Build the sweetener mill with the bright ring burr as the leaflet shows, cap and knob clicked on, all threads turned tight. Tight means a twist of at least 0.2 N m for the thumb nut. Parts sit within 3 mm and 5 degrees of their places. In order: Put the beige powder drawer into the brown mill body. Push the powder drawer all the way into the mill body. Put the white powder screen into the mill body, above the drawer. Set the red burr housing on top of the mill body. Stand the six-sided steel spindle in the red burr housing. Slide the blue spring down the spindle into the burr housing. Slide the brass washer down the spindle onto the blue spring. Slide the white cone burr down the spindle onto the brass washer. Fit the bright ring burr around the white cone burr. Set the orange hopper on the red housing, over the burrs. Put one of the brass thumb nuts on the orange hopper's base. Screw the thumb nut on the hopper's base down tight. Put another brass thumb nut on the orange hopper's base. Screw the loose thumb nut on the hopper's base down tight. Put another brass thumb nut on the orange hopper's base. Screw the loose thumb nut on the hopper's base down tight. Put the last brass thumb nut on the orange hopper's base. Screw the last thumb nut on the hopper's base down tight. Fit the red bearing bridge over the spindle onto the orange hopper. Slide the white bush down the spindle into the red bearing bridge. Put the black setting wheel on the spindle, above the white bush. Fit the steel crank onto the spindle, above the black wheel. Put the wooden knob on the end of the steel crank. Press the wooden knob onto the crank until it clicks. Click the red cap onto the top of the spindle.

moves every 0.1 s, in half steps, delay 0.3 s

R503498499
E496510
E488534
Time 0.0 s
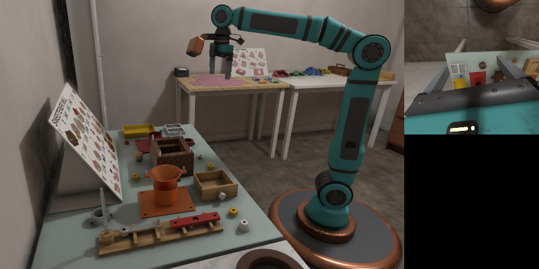C523 R522559544500600500550500413110

E476567
E464599
E456620
E454625
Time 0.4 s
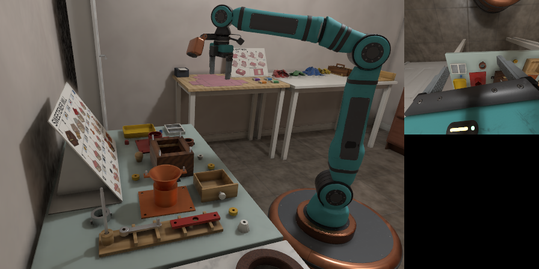C523 R522559544500600500550500413110

E459612
E470583
hold
hold
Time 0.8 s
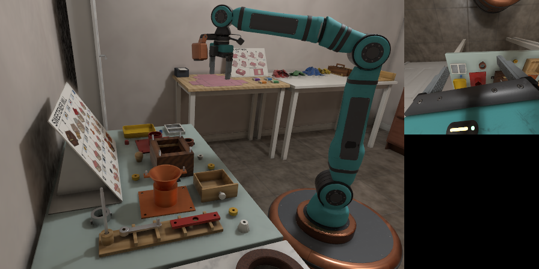C523 R522559544500600500550500413110

hold
hold
hold
hold
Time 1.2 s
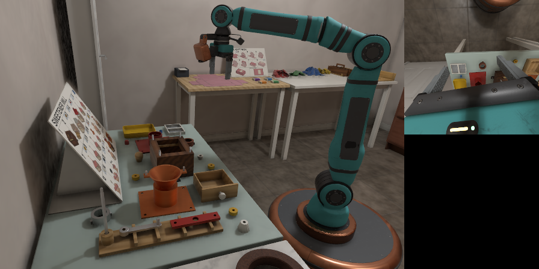C523 R522559544500600500550500413110

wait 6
B502499500
B510497500
B524493500
B538488500
B548484500
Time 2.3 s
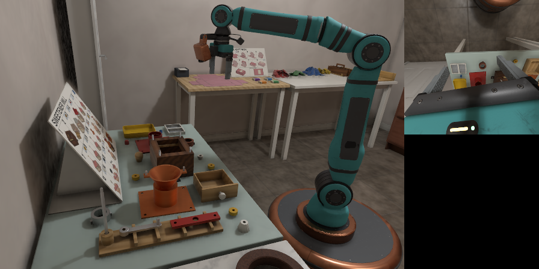C523 R521559544500600500550500413110

B554483500
B555483500
B551484500
B543486500
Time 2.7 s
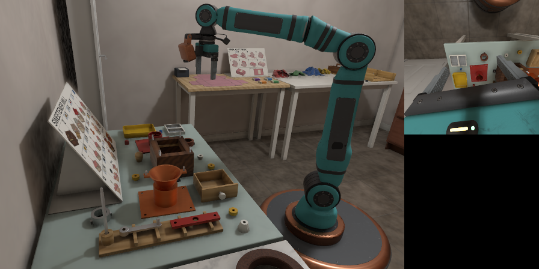C523 R504560541500600500550500413110

B530490500
B515495500
hold
hold
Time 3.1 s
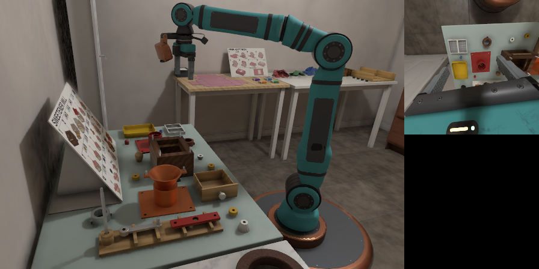C523 R483560536500600500550500413110

hold
hold
hold
hold
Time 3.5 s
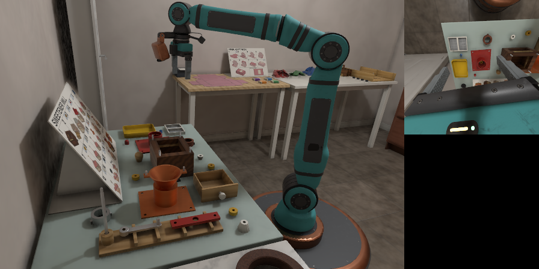C523 R481559536500600500550500413110

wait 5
R505500496500500500475
R508506479499502502500
R514516455497502505460
R525530420495504509474
R533542392493504512470
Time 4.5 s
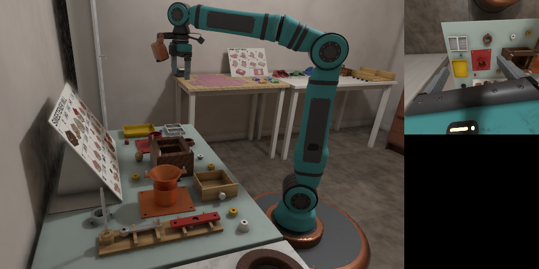C523 R481560535500600500550500413104

R539550373492506514500
R541552367491506516500
R541554365491506516500
R541554366492506516500
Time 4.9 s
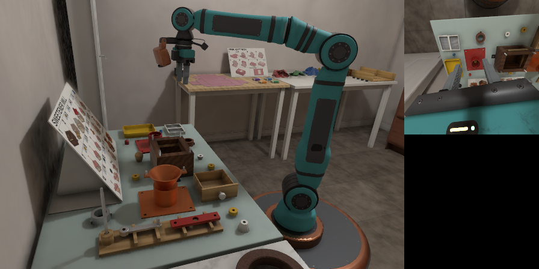C523 R484565524496600498548500412038

R541554364492508516500
R541554364492508516500
R541554364492506516500
R541554365491506515500
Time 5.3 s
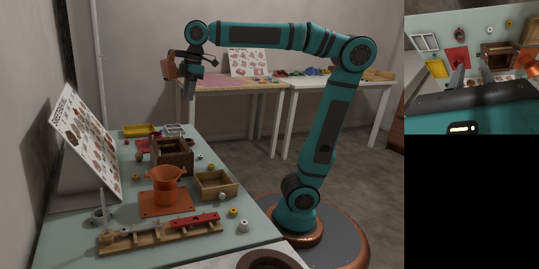C523 R492576497486599494544501410035

R540554364491506516500
R540554367491506516500
R541554365491506516500
R540552367491506516500
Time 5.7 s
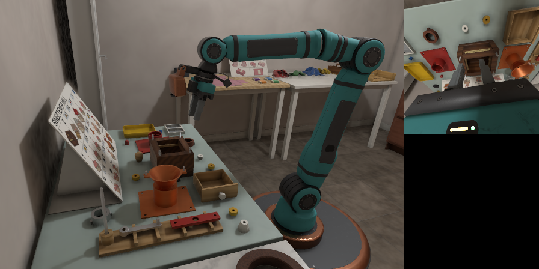C523 R498585476477597491541501409035

R540552365491506516500
R540554365492506516500
R540554367492506516500
R537552377493504514500
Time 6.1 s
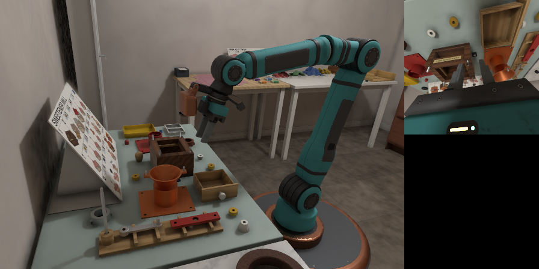C523 R505595452468594489537501407035

R529548406494504511500
R518542441495502507500
R510528472
hold
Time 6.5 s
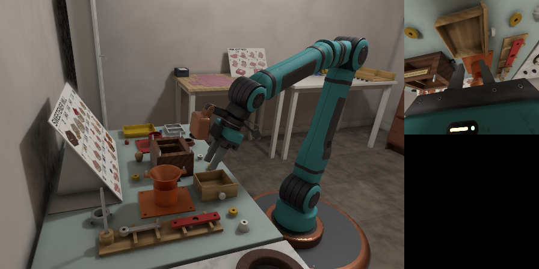C523 R512606426458590486532501405035

hold
hold
R500498500
hold
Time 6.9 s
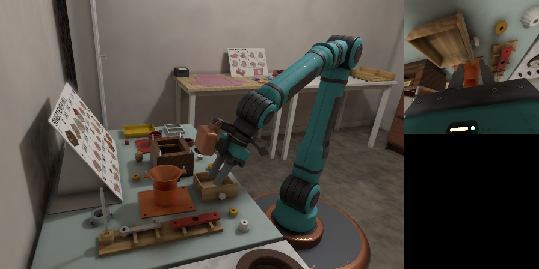C523 R514611421455588486532501405035

hold
hold
R502496501
hold
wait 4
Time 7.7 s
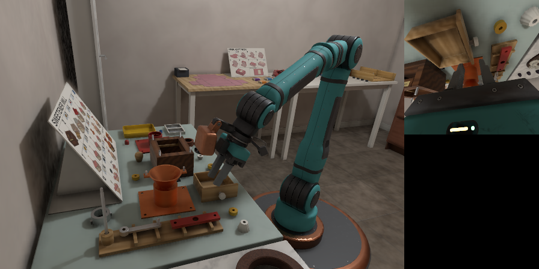C523 R514610421456588485532500405035

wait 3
R499510502
R499524504
R499540504
R499548504
R501544503
R501534503
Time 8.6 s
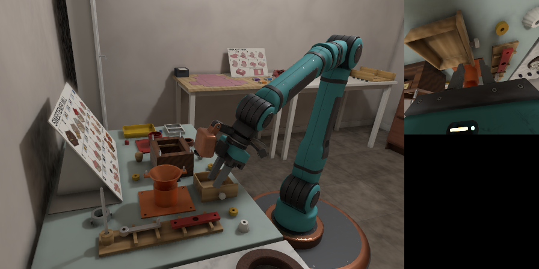C523 R513614421456588485532500405035

R501520503
hold
hold
hold
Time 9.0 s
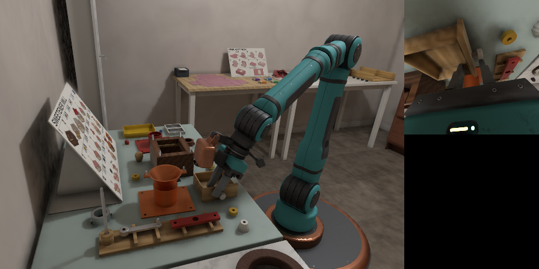C523 R513621421456588485532500405035

R502496501500500500466
hold
hold
hold
hold
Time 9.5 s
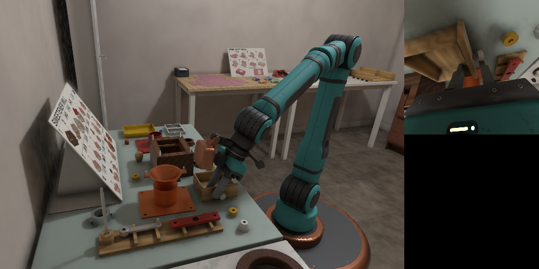C523 R513622421456588485532500405031

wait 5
R503498503
hold
hold
hold
hold
R502478501500498500500
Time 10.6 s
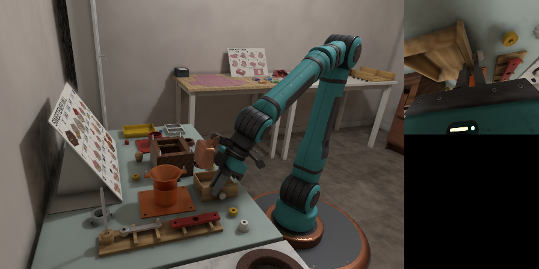C523 R513621421456588485532500405011

R506458506500494500500
R518442521500480500500
R533440539500464500500
R546440559500448500500
R554440569498438499500
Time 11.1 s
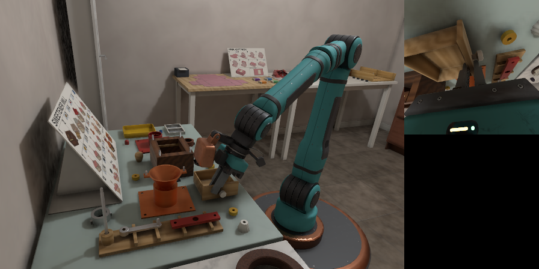C523 R513619422456589485533500406011

R553440576498432499500
R546442580500430500500
R539444580500430500500
R531454582500430500500
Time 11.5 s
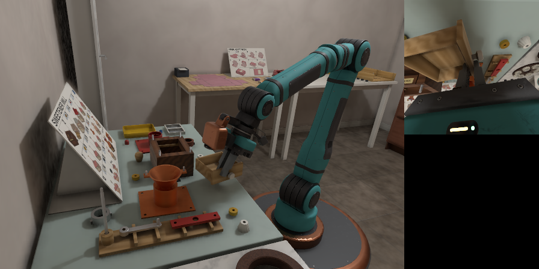C523 R520608430462589473558500418011

R526466583500430500500
R516482588502428499500
R502496591502428499500
R490506595502428499500
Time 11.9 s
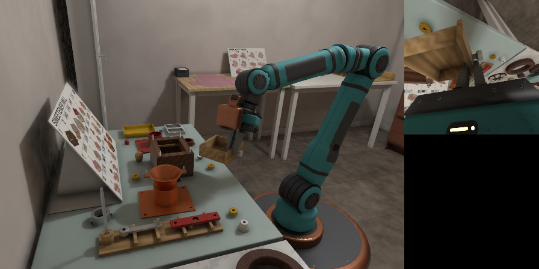C523 R528599445477588459587500450011

R483524593502432500500
R480544586502438498500
R480566571504448498500
R479576556502460498500
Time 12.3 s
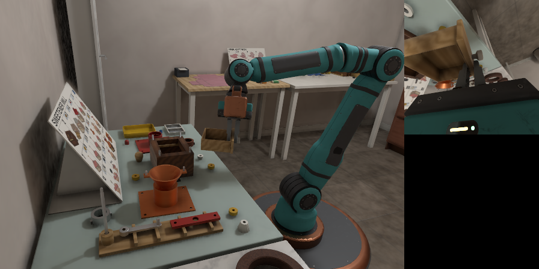C523 R529597460496588452600501492011

R475570534502474498500
R470554513502486499500
R477530501
R488512498
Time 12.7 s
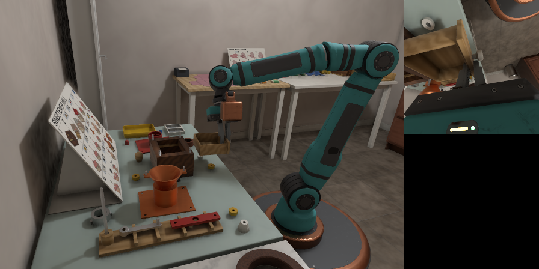C523 R525607473512588454597501526011

hold
hold
hold
hold
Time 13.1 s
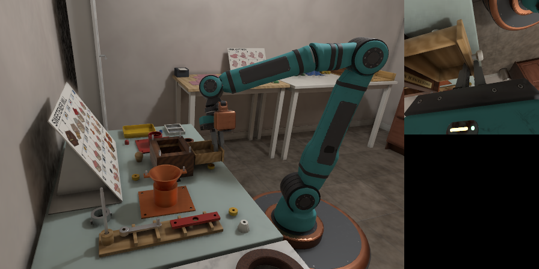C523 R521614475515588456595500532011

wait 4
R500500500498498499500
R496504501
R494508500496498499500
R494508500494500500500
R494506500494500500500
R490502499
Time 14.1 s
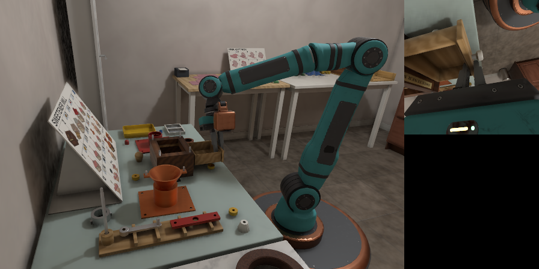C523 R520615475516588455595500533011

R489500496
R489500494
R491500495
hold
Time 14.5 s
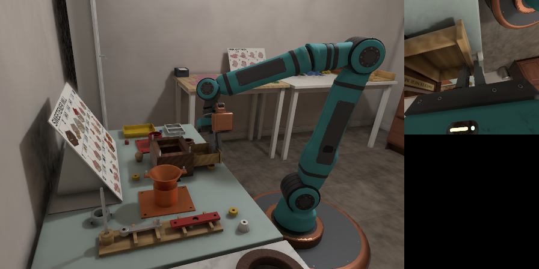C523 R519616475516586452595500533011

R502498501500500500500
R502498501499500502500
hold
hold
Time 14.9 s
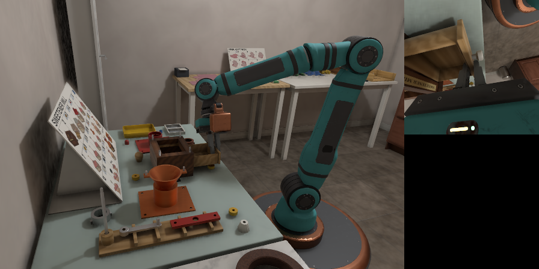C523 R518616474517587453595499532011

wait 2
R508498503497498501500
R513498505497496501500
R513498505
hold
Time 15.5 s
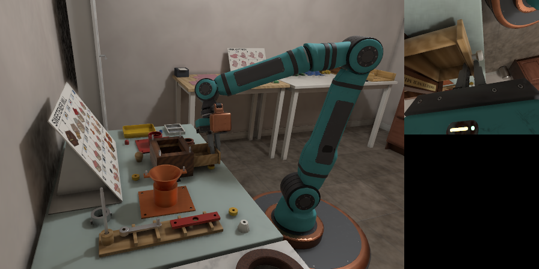C523 R518616474517586453595499532011

hold
hold
hold
hold
